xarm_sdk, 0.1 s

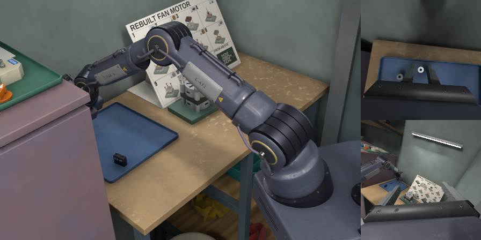R 349 -120 489, 55 83 -7, 78 -48 39, 110. L 568 640 21, 37 24 -90, 54 -84 0, 31. Base. Camera -668 588 857, 80 -18 -58, -25 -97 -5
right.set_servo_cartesian([348.5, -120.1, 489.0, 100.2, -66.4, 137.4])
right.set_gripper_position(850)
left.set_servo_cartesian([567.8, 640.3, 21.4, -179.7, -26.2, 32.7])
left.set_gripper_position(238)
base.move(0.0, 0.0, 0.0)

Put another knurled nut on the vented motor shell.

right.set_servo_cartesian([348.7, -119.9, 488.9, 100.0, -66.4, 137.6])
left.set_servo_cartesian([567.9, 640.3, 21.1, -179.7, -26.2, 32.7])
left.set_gripper_position(68)
base.move(0.0, 0.1, 0.0)
